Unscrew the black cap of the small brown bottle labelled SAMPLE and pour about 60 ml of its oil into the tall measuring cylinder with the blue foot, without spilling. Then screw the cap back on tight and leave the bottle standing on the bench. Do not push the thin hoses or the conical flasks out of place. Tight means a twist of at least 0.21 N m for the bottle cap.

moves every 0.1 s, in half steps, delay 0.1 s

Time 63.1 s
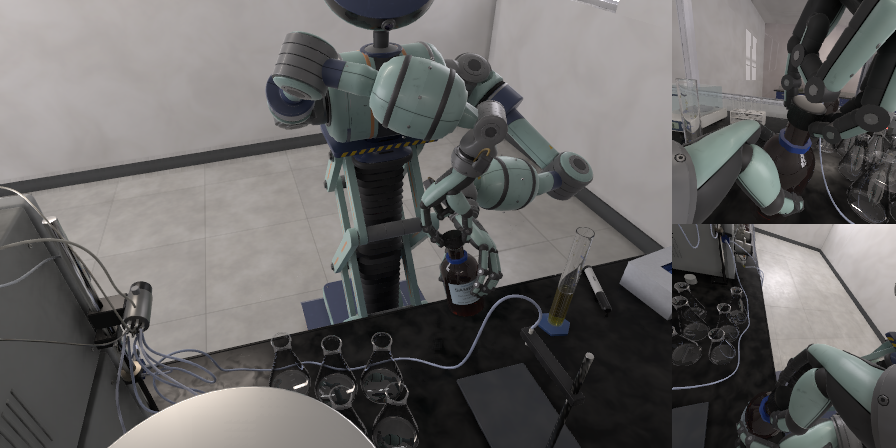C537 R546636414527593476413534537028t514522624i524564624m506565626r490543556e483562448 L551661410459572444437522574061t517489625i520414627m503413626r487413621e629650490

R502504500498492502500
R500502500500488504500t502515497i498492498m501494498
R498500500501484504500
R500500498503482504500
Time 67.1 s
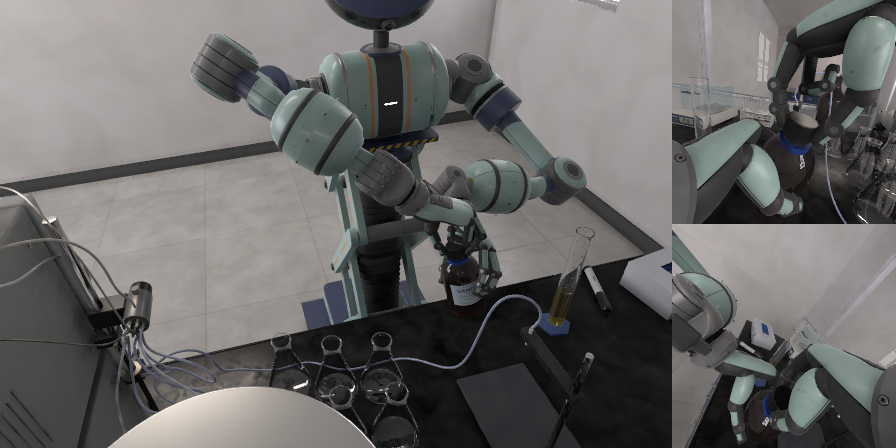C537 R549640413522597498596477483029t515521624i523564625m506565625r490543556e449561449 L552661410464571439429522567061t516489625i520414627m504413626r487413622e625653488

R500498500504530499500 L500494504498498498500
R500500500502514500500
R498500500502512500500
R500498502502512500500 L497496506498500500500
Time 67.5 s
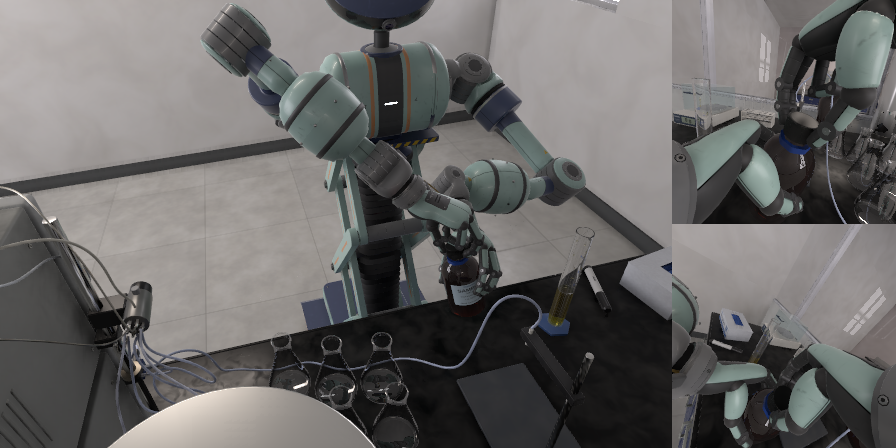C537 R549640412523597497588478459029t515521624i523564625m506565625r490543556e454552454 L552661410465571439429522566061t516489625i520414627m504413626r487413622e624653488

R503498504502512498500
R501498504502512498500
R502498502502512498500 Lt502456487
R502498500502512498500e514514486
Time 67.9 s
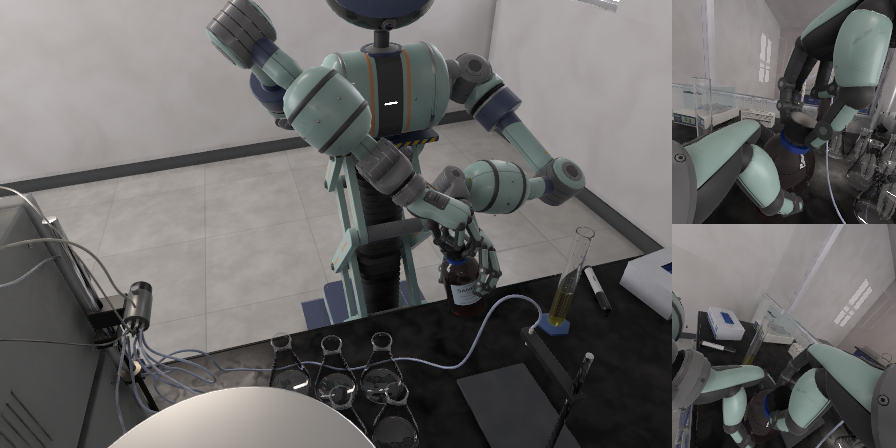C537 R549640412524597497584478450029t515521624i523564625m506565625r490543556e457550456 L552661410465570438429522566061t516489625i520414627m504413626r487413622e624653488

R500500502502514500500e508518483
R498500504504514500500
R498500504504514500500 L499494506498498498500
R500500504502512500500e518510488
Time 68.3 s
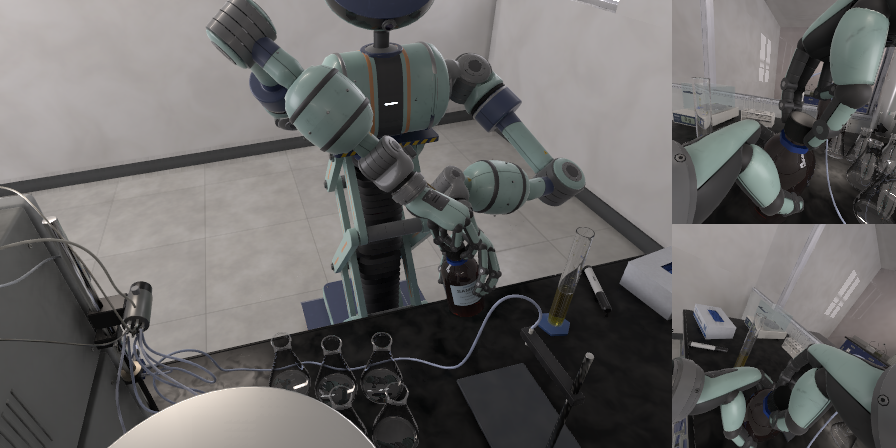C537 R548640412524597497578479441029t515521624i523564625m506565625r490543556e457549457 L551661410465570438428522566061t517489625i521413627m504413626r487413622e624653488

R501500504502512498500
R500500502506524499500
R500500500513556496500e535502494 L500496504498498500500
R500500502519584494500e527522477
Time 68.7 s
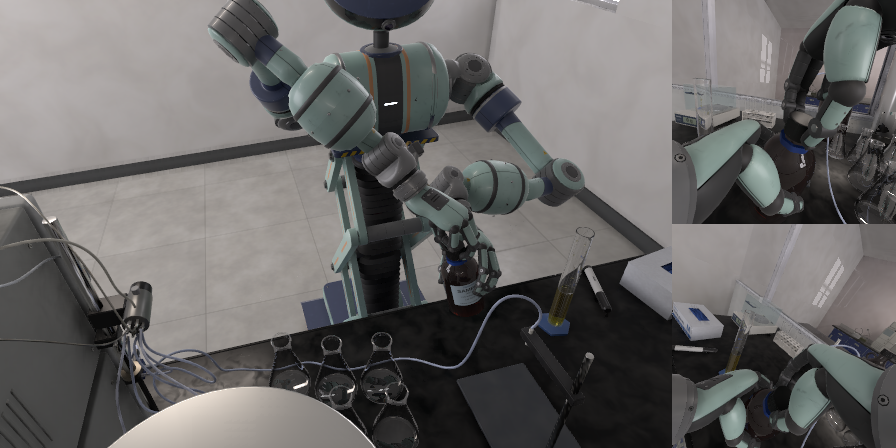C537 R548640412524597497566481427029t515521624i523564625m506565625r490543556e458549457 L552661410466570438428523565061t517489625i521413627m504413626r487413622e624653488

R500502504523596495500e523546457 L499496506498496500500
R496502503525598495500e534554452
R496504503525596495500 L498496504498496500500
R498502504523596495500e568538470
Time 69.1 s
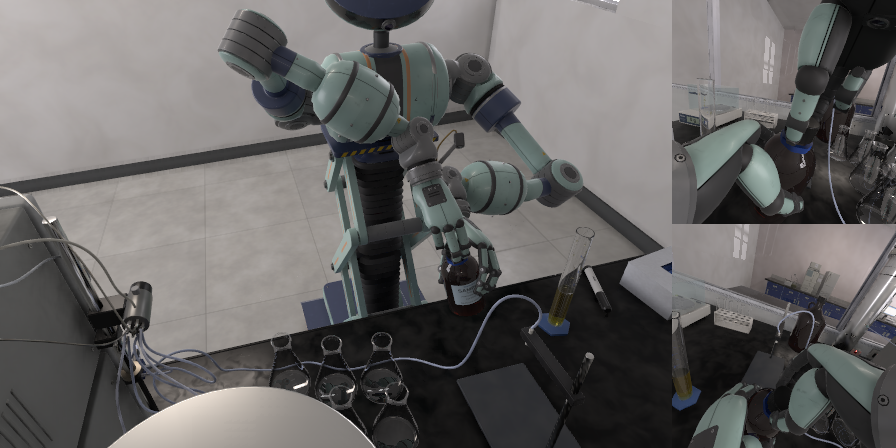C537 R548641411526596496499496400029t514521624i523564625m506565625r490543556e461554452 L552661410467570436426523564061t517489625i521414627m504413626r487413622e623654488

R501500508523598497500e554570450 L499494506498496500500
R499502508523594495500e551580450 L499496506498496500500
R496504503521586494500e554558470
R498502504519576496500 L498496502498498500500
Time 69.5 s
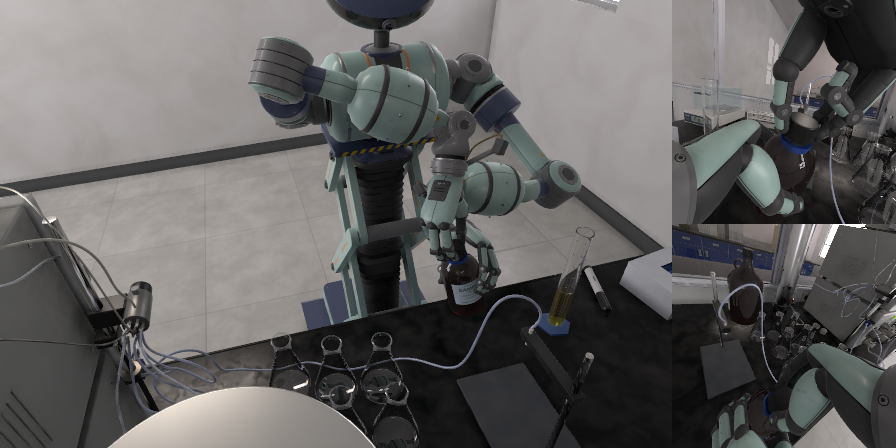C537 R548641412526596493434513426029t514521624i523564625m506565625r490543556e472563446 L552661410469569435425524561061t516489625i521414627m504413626r487413622e622654487

R501500506514558498500
R501500506508540497500t503516497i499493498 L501494506500498500500
R500500504504520499500
hold
